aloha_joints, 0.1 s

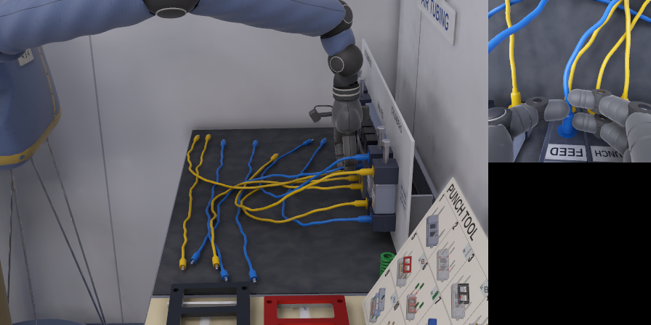R joints 109 24 -123 78 -67 19 54, 932 -197 102, 5 -1 -100, 0 100 -1, 0, tips 0 -12 158, 15 7 159, -15 14 160. Torso joints 648. Base. Camera 775 -1791 821, -5 91 -40, 100 4 -3
[1.906, 0.419, -2.154, 1.365, -1.170, 0.338, 0.935, 0.00, 0.000, -0.012, 0.158, 0.015, 0.007, 0.159, -0.015, 0.014, 0.160, 0.648, 0.000, 0.000, 0.000]

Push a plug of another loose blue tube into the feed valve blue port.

[1.902, 0.404, -2.158, 1.331, -1.171, 0.351, 0.919, 0.00, 0.000, 0.000, 0.151, 0.015, -0.002, 0.154, -0.015, 0.003, 0.154, 0.648, 0.000, 0.000, 0.000]
